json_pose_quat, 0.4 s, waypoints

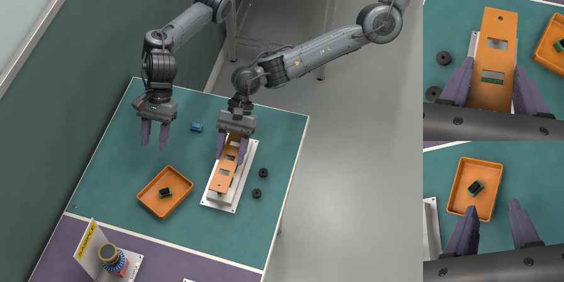R 578 -417 136, 58 -10 -81, -17 -98 0, 40. L 574 -217 91, 74 -13 -66, -18 -98 -1, 49. Base. Camera 1259 -64 1302, -51 -15 -85, -15 98 -8
{"right": {"position": [0.578, -0.417, 0.136], "rotation": [0.028, 0.947, -0.083, 0.309], "gripper": 0.040}, "left": {"position": [0.574, -0.217, 0.091], "rotation": [0.035, 0.907, -0.086, 0.411], "gripper": 0.049}, "base": [0.000, 0.000, 0.000]}

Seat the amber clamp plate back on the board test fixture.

{"right": {"position": [0.578, -0.420, 0.136], "rotation": [0.028, 0.948, -0.084, 0.307]}, "left": {"position": [0.571, -0.220, 0.072], "rotation": [0.034, 0.906, -0.083, 0.413], "gripper": 0.038}}
